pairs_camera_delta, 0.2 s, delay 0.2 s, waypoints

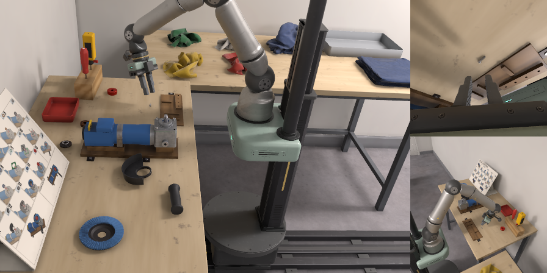R -220 -180 1649, 22 94 27, 62 -35 71, 23. Camera 847, 8 -83 -55

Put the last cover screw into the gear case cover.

position x=+2 y=+5 z=-6 rotation rx=+9.7 ry=-28.5 rz=-8.3
